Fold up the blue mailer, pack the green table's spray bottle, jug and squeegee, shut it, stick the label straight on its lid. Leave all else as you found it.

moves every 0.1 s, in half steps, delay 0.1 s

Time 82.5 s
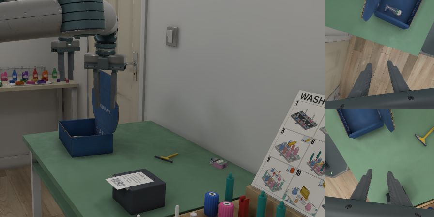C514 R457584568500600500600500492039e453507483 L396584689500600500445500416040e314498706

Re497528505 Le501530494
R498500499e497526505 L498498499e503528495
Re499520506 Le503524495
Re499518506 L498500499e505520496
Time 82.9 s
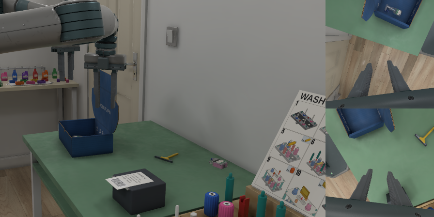C514 R457584568500600500600500492039e453512482 L396584689500600500445500416040e313503705

Le505514496
hold
hold
hold
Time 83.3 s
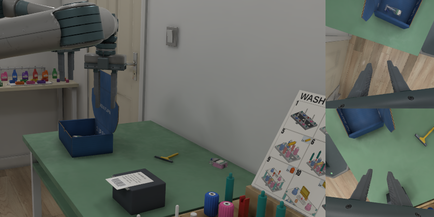C514 R457584568500600500600500492039e452514482 L396584689500600500445500416040e313505704

hold
R498500496 L499500497 B500499501
R496500495 L502500497500502500500 B500498502
R495500490500502500500 L505498496 B501497505
R492500486 L507498493500504500500 B502495508
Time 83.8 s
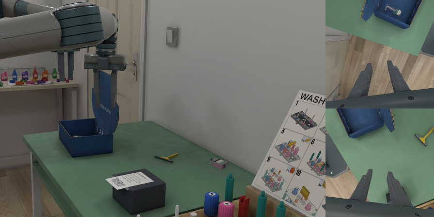C514 R457584568500600500600500492039e453514482 L396584689500600500445500416040e313505704

R491500480500504500500 L511498490500506500500 B503494511
R487500475500506500500 L515500488500506500500 B503493513
R485498471500508500500 L518498488500508500500 B503491515
R482498469500510500500 L519498486500508500500 B504490517
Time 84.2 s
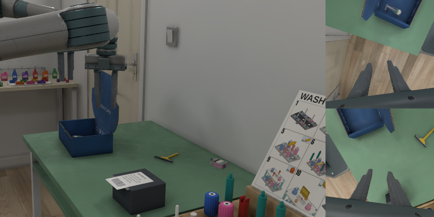C514 R457584568500600500600500493039e456514483 L396584689500600500446500416040e312505702

R481498463500510500500 L523498484500510500500 B505489519
R480500462499510502500 L526498484500510500500 B505489520
R479500460499510502500 L527500483500512500500 B505488522
R478498459499512502500 L527498480501512498500 B505487523
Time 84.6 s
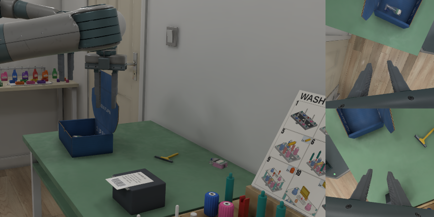C514 R457584568500600500600500493039e463515483 L396584689500600500446500416040e312506699

R477498457500512500500 L527498481501512498500 B505486523
R477498456500512500500 L529498480500512500500 B505487523
R477498455500512500500 L528498482500512500500 B506487524
R478498458500512500500 L527500484500512500500 B506487523
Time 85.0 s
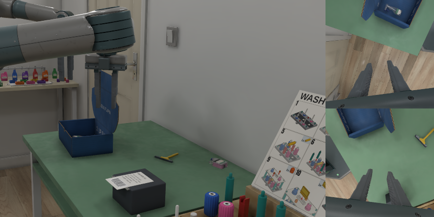C514 R457584568500600500600500493039e470516484 L395584689500600500446500416040e311506695

R479498460500512500500e492498466 L527500484500512500500 B505487522
R480498460500512500500 L526498483500510500500 B505488521
R478498462500510500500 L524496481501510499500 B504489520
R479498465500510500500 L521498484501510499500e527498493 B504490518
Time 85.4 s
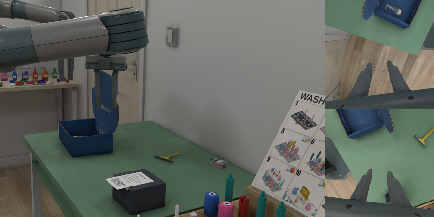C514 R458584568500600500600500493039e478516486 L396584689499600500446500416040e311506691

R482498470500508500500 L518500487500508500500e527498493 B504491516
R485498473500508500500 L517498489499508499500 B504492514
R487498477499506501500 L516498491499506499500 B502493512
R488498481 L512498492 B502495509
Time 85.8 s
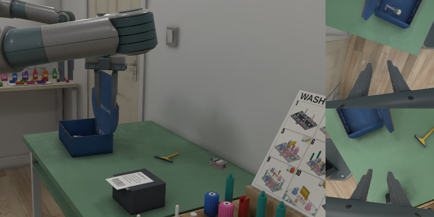C514 R457584568500600501600500493039e484516487 L396584689500600500446500416040e311505688

R489496485500504500500 L505498493500504500500 B501497506
R492498491 L502498496 B501498504
hold
R497498497
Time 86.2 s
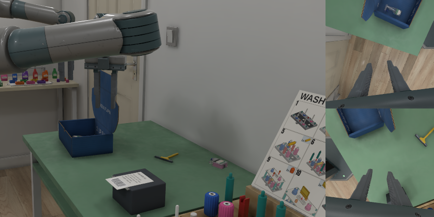C514 R457584568500600500600500492039e486517488 L396584689500600500446500416040e311506686

hold
hold
hold
E495501
E476504
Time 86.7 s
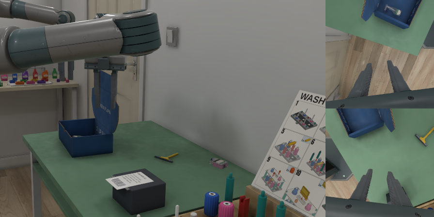C514 R457584568500600500600500492039e486517488 L396584689500600500445500416040e311506686

E452509
E437511
E443510
hold
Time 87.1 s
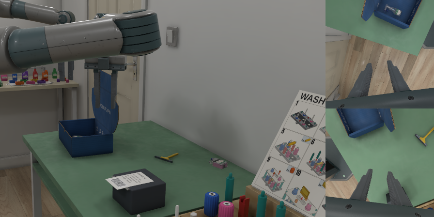C514 R457584568500600500600500492039e486517488 L396584689500600500445500416040e311506686

hold
hold
hold
hold
hold
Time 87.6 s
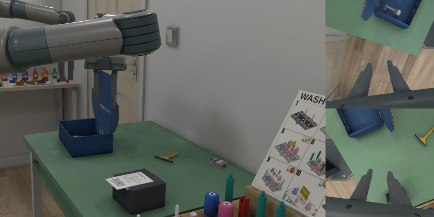C514 R457584568500600500600500492039e486517488 L396584689500600500445500416040e311506686

hold
R492542495500500500505
R492586490500498500508
R508618491498492499500
R535616497496482495504
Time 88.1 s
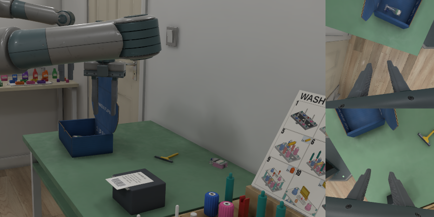C514 R456592567500600500600500493047e487519488 L396584689500600500445500416040e311506686

R573588509494474494500e507536512
R604554519493470493504e505518518
R626526526494470491500e503502521
R634510529494470491503
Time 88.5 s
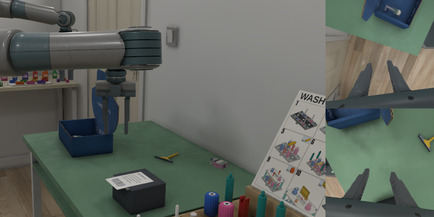C514 R469606569503600497600498507055e488526489 L396584689500600500445500416040e311505686

R638502529494468491500
R638500529494468491504
R640500530494468491500
R639500532494468491504
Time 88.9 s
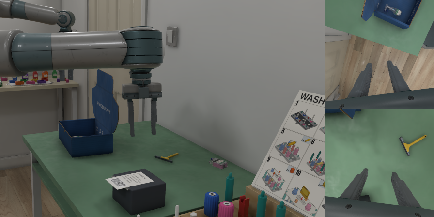C514 R492608573507600494597495525062e488526493 L396584689500600500445500416040e311506686

R641500531492468490500e505498555
R639500532492468490504e504498564
R639500532492468490500e502498570
R639500532494468491503
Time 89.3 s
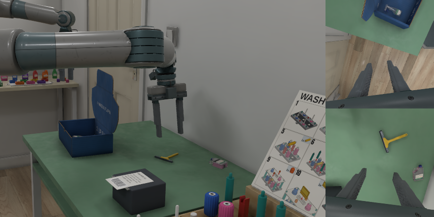C514 R515609579512599491590493542070e489527501 L396584689500600500445500416040e311505686

R640500533495468490500
R639506532495468490504
R633524530493468488500
R624546529493468488504
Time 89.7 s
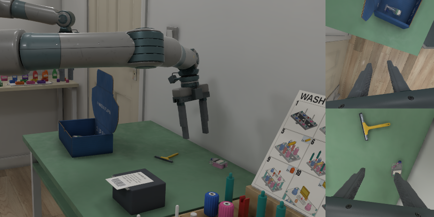C514 R538610584518598490581491558077e489528513 L396584689500600500445500416040e311505686

R605574525492468490500
R584590521494470491500e482566591
R553570513497478493500
R526538507
